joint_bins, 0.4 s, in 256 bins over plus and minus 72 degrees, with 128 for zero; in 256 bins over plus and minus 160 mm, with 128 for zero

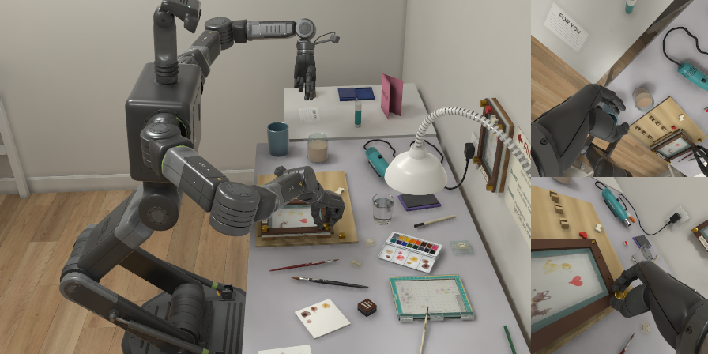R joints 92 56 -108 118 57 -40 37, 449 -150 53, -1 1 -100, 76 65 0, 13, tips 17 32 124, 24 57 125, 7 64 126, -10 43 56, -22 42 51. L joints 116 79 -109 87 119 -91 91, 421 401 202, -9 -88 -47, -5 -46 88, 23, tips 15 -27 124, 24 -66 125, 6 -66 125, -10 -40 66, -21 -39 59. Torso joints 231. Base. Camera 381 -1607 1117, -5 85 -53, 100 3 -5

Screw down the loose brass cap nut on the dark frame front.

128 128 128 128 128 128 128 85 127 122 128 128 142 128 128 134 127 128 126 132 128 127 132 128 128 128 128 128 128 128 62 128 128 128 128 128 128 128 128 128 128 128 128 128 128 128 128 128 128 128
